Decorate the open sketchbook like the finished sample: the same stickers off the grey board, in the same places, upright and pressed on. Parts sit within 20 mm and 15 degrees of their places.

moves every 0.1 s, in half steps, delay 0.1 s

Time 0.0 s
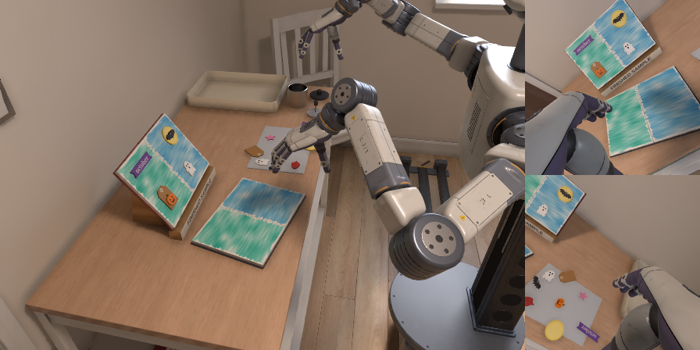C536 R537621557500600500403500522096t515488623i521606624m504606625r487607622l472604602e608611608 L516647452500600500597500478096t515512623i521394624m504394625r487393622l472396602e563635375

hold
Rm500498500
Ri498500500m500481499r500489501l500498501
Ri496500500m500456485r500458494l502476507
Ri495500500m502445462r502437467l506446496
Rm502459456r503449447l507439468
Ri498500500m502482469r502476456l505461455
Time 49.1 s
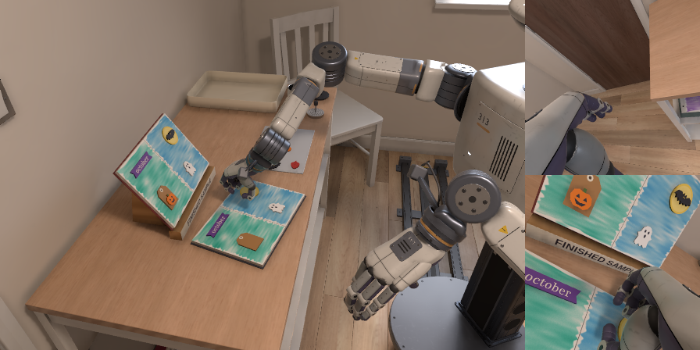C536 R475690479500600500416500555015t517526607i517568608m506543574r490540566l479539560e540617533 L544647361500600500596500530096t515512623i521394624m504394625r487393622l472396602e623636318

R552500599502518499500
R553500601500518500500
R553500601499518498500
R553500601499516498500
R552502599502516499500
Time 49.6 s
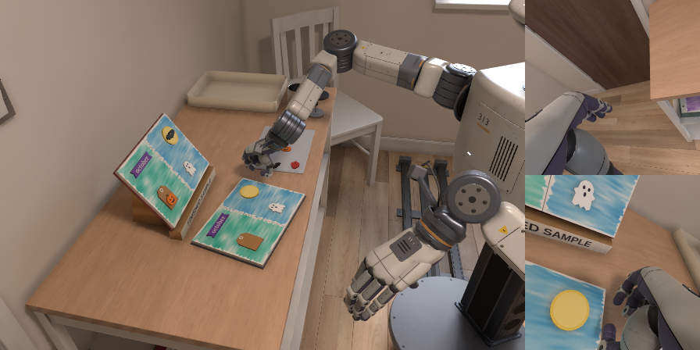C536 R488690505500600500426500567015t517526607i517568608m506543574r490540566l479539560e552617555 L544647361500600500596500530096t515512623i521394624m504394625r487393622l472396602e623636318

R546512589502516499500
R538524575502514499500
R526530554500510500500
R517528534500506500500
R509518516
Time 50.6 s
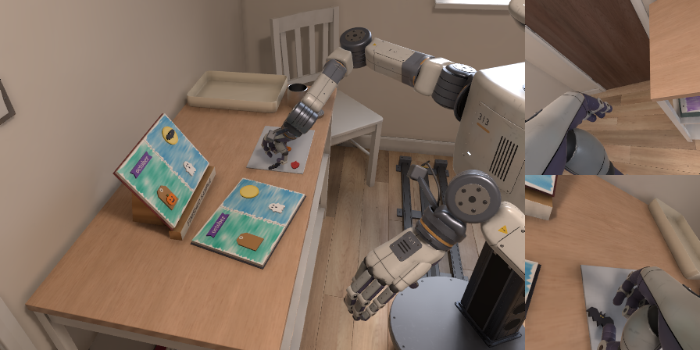C536 R500696528500600500435500576015t517526607i517568608m506543574r490540566l479539560e566621570 L544647361500600500596500530096t515512623i521394624m504394625r487393622l472396602e623636318

R497532499
R499524498
R500520500
R500516500
R500510500
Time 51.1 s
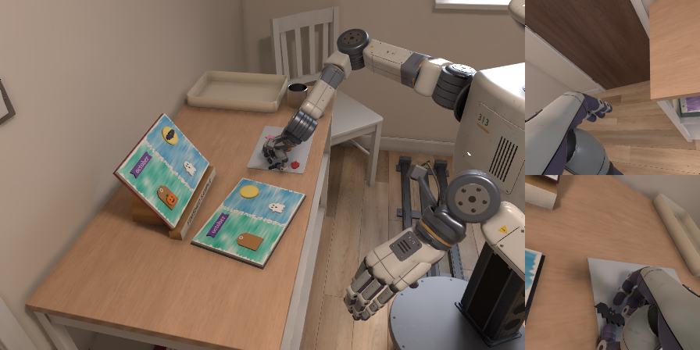C536 R500703528500600500435500576015t517526607i517568608m506543574r490540566l479539560e564622569 L544647361500600500596500530096t515512623i521394624m504394625r487393622l472396602e623636319

hold
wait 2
Rt501505500i500495501
hold
hold
Rt500498500i501495500
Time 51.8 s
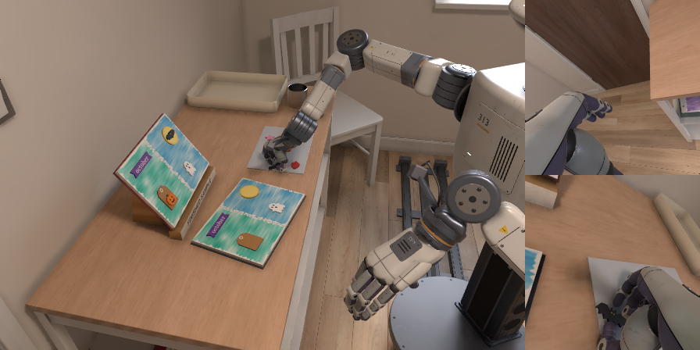C536 R500703527500600500435500576010t517528607i518564608m506543574r490540566l479539560e564622568 L544647361500600500596500530096t515512623i521394624m504394625r487393622l472396602e623636319

Ri501495500
Rt500498500i500499500
Rt500503499i500500499m500500499r500500499l500500499
Rt500505498i500499499m500500497r500500497l500500497
R502500499t500504499i500497499
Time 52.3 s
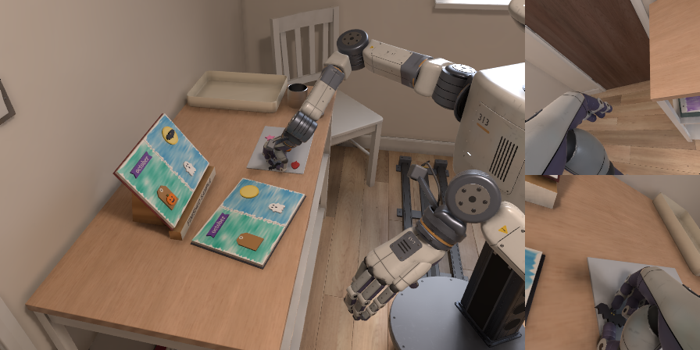C536 R500704527500600500435500576009t517528606i518562607m507543574r490540566l479539559e564622568 L544647361500600500596500530096t515512623i521394624m504394625r487393622l472396602e623636319

R501492502i500495499m500500497r500500497l500500497
R499484503i501495498m500500497r500500497l500500498
R500480500t500503498i501494497m500500497l500501498
R499484498i501494498m500500497r500500497l501501498
Rt500502499i501496499m500500497l500501498
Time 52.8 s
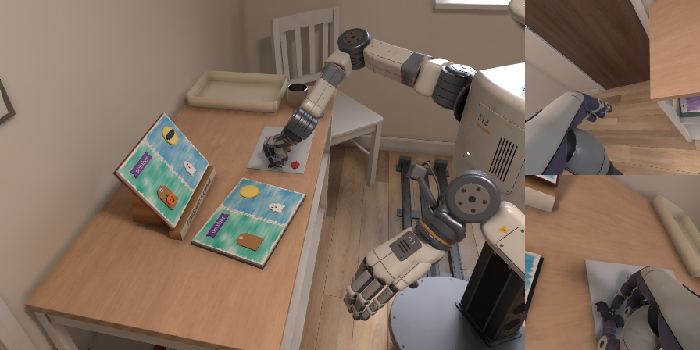C536 R500701528500600500435500576007t518530607i518561608m507544569r491540561l479540555e565622569 L544647361500600500596500530096t515512623i521394624m504394625r487393622l472396602e623636319

R498498501t500501499m500501498r499501499
Rr499502500
Rm500500501l500500501
hold
R496488493500498500500
R491474484500492500500
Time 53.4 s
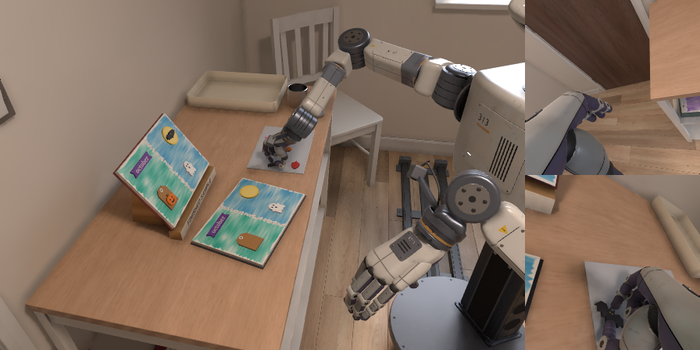C536 R500700528500600500435500576008t518530607i518561608m507544567r490542560l478541554e565621569 L544647361500600500596500530096t515512623i521394624m504394625r487393622l472396602e623636319

R481464467500484500500
R473464453500476500500
R463468438500468500500
R457472428500464500500
R454482423500460500500
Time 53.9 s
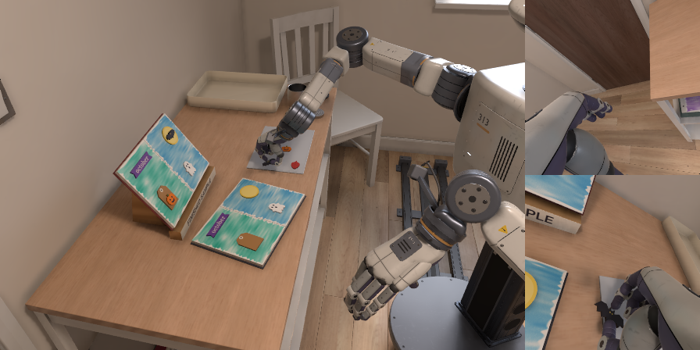C536 R495692519500600500424500565008t518530607i518561608m507544567r490542560l478541554e561619566 L544647361500600500596500530096t515512623i521394624m504394625r487393622l472396602e623636319

R454492423500460500500e463488459
R457504428500462500500e465492458
R462510437498468501500e468498460
R471522450498474501500t499502499i501495497e474506466
R479528463498480501500m500500499r500500499l501500499
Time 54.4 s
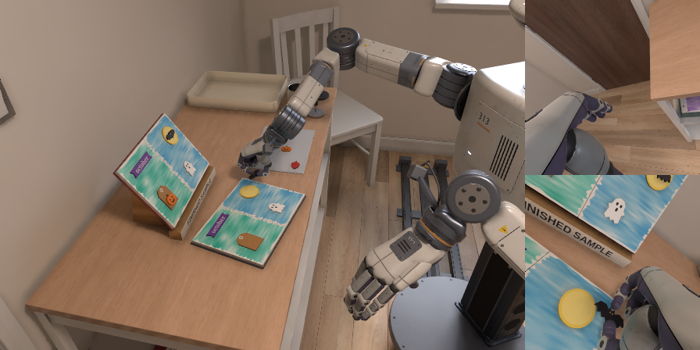C536 R484691500500600500407500537008t518530607i518561608m507544567r490542560l478541554e553617556 L544647361500600500596500530096t515512623i521394624m504394625r487393622l472396602e623635318

R488534479500488500500t499501499
R492530491i500496498l501500500
R497526495500498500500m500500501r500500501l500500501
R499518498
R500512500
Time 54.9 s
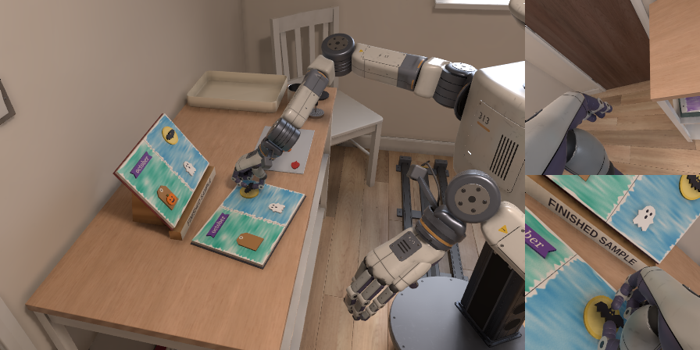C536 R480698495501600500404500528008t517529607i518561608m507544567r490542559l479541554e549619551 L544647361500600500596500530096t515512623i521394624m504394625r487393622l472396602e623635318

R500508500
R500504500
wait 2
R500500500i501497499
R500498500t500501500i500499500
R500492500t500498500i500502500
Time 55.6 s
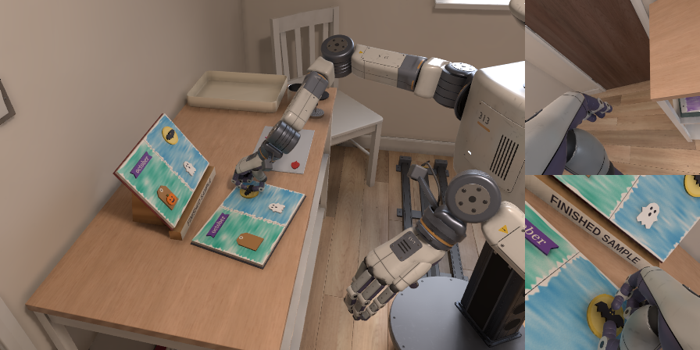C536 R480700494501600500404500528008t517530607i518561608m507544568r490542560l478541555e549620551 L544647361500600500596500530096t515512623i521394624m504394625r487393622l472396602e623635318

R502486499t500496501i500503500
R513488495t500497500i500504500
R525496491t500500499i499503500m500500503r500500502l500499502
R523504492m500500505r500498503l501498503
R513508495m500500505r500498503l501499504
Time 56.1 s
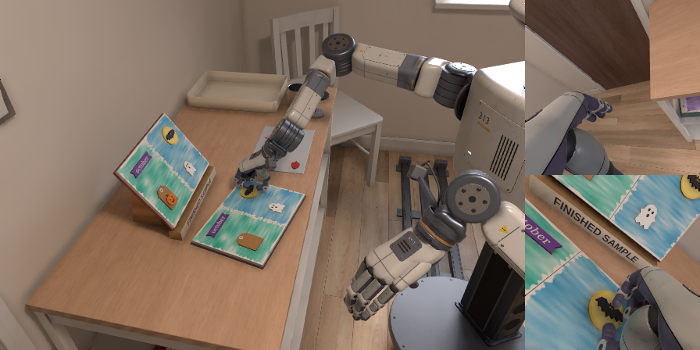C536 R483698493500600500404500528012t517527607i517565608m507544569r490541561l478540556e549619552 L544647361500600500596500530096t515512623i521394624m504394625r487393622l472396602e623635318

R505512497500500500500r500499503
R502514499m500500502
Rr500500502l500500501
R500504500r500500501
R500494500
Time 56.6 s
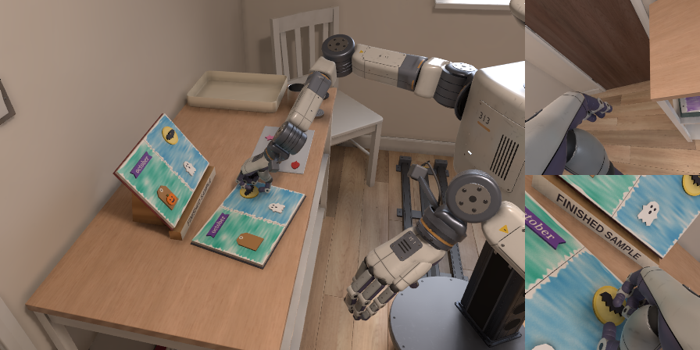C536 R484700493500600500404500528012t517528606i518565607m507544574r490540565l479539559e549620552 L544647361500600500596500530096t515512623i521394624m504394625r487393622l472396602e623635318

R500484500
R500484500
hold
R500498500
hold
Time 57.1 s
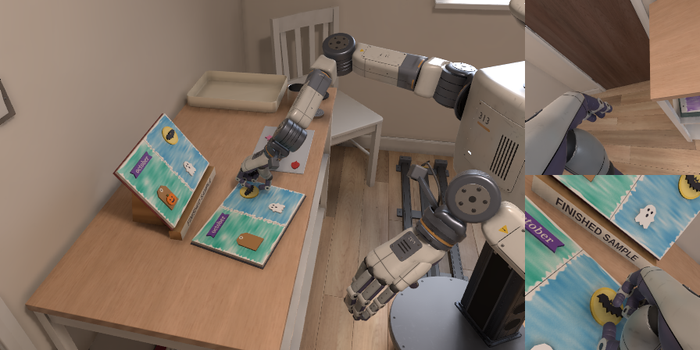C536 R485697493500600500404500528012t517528606i517566608m507544574r490540566l479539559e550619552 L544647361500600500596500530096t515512623i521394624m504394625r487393622l472396602e623635318

hold
R504488511500504500500t499493500i499507499
R512474525500510500500
R522464547500518500500i499506500
R530466566500524500500
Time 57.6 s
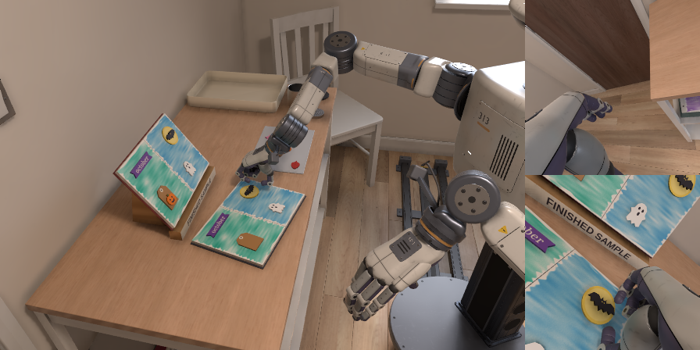C536 R486694496500600500405500532021t517522606i517572607m507544574r490540566l479539559e551618554 L544647361500600500596500530096t515512623i521394624m504394625r487393622l472396602e623635318

R536478583500532500500
R542492594500536500500
R545500599500538500500
R545500599500538500500
R542500598502538499500
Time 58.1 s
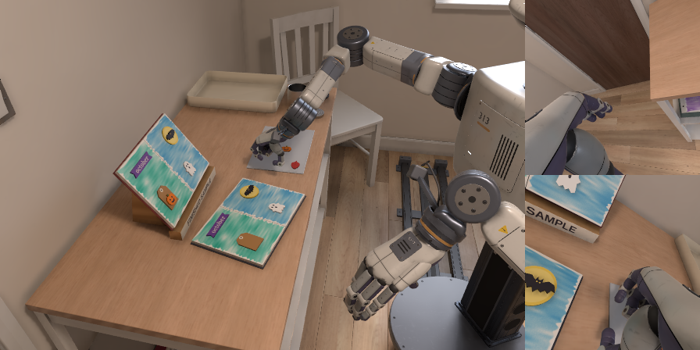C536 R496690518500600500418500558022t517521606i516573608m507544574r490540566l479539559e563619567 L544647361500600500596500530096t515512623i521394624m504394625r487393622l472396602e623635318

R542500598502538499500
R544500597502536499500
R544502597500536500500
R539512586500532500500
R532524574499528498500
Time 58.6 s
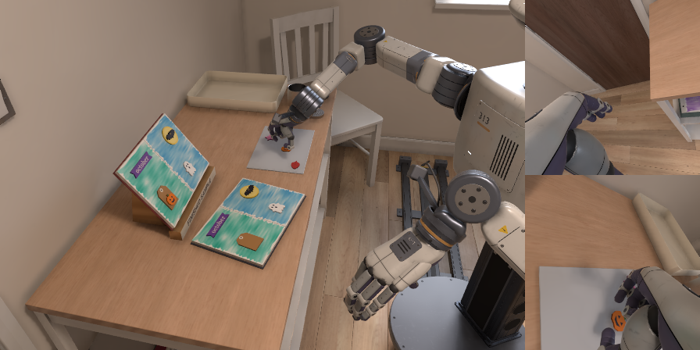C536 R507690543499600500441500581022t517521606i516573608m507544574r490540566l479539559e578622579 L544647361500600500596500530096t515512623i521394624m504394625r487393622l472396602e623635318

R522530552502520499500
R514528533502514499500
R506518515
hold
R500502500
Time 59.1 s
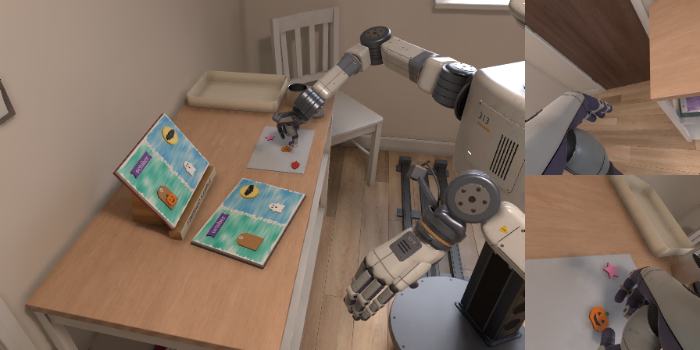C536 R511696553500600500452500588022t517521606i516573608m507544574r490540566l479539559e584625582 L544647361500600500596500530096t515512623i521394624m504394625r487393622l472396602e623635318

hold
R500500500
R500508500
R500522500500502500500
R500530500
R500528500500502500500
R499522498
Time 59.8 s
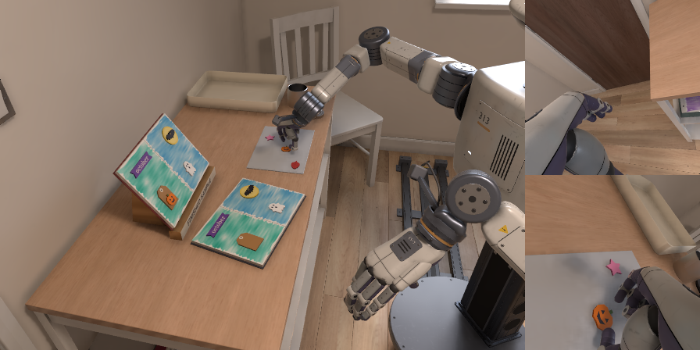C536 R511700553500600500453500588022t517521606i516573608m507544574r490540566l479539559e583625581 L544647361500600500596500530096t515512623i521394624m504394625r487393622l472396602e623635318

R500518500
R500512500
hold
R500504500
hold
